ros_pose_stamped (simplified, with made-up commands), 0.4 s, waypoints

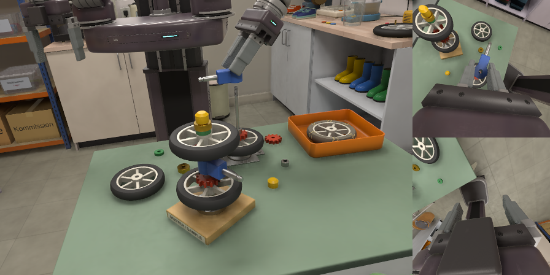R 349 -155 261, 0 0 -100, 0 -100 0, 94. L 392 263 225, 31 -57 -76, -88 -47 -1, 30. Camera 1057 308 394, -88 -16 -45, -13 99 -9
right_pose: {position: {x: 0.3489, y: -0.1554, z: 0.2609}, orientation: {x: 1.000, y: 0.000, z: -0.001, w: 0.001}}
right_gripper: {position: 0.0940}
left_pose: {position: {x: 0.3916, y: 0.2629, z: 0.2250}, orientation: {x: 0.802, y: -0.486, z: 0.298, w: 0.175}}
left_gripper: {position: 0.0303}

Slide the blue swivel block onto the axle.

right_pose: {position: {x: 0.3494, y: -0.1555, z: 0.2607}, orientation: {x: 1.000, y: 0.000, z: 0.000, w: 0.001}}
left_pose: {position: {x: 0.3918, y: 0.2648, z: 0.2185}, orientation: {x: 0.803, y: -0.487, z: 0.298, w: 0.174}}
left_gripper: {position: 0.0104}
